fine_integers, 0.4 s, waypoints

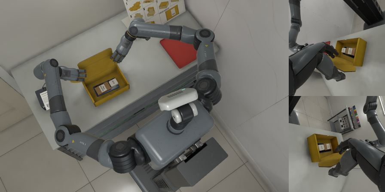R 600 -116 204, 33 21 -92, -49 87 2, 68, tips 17 4 124, 27 89 125, 6 89 125, -16 89 121. L 632 162 203, 28 -28 -92, 68 73 -2, 69, tips 17 -4 124, 27 -89 125, 6 -90 125, -16 -90 121. Base. Camera -35 257 1572, 24 -23 -94, -61 -79 4
59987,-11648,20386,-6888,26603,1751,6814,1651,439,12366,2738,8871,12496,560,8936,12461,-1640,8942,12108,63225,16196,20336,10049,25748,-2298,6913,1677,-396,12372,2744,-8926,12483,560,-8992,12479,-1648,-9023,12070,0,0,0

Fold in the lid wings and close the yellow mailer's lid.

59619,-10095,19598,-5368,27137,2200,6413,1655,597,12367,2728,8559,12445,560,8491,12463,-1634,8782,12108,62363,14806,19510,8495,26598,-2740,5970,1668,-681,12370,2727,-8302,12482,560,-8309,12480,-1648,-8523,12070,4,0,-2
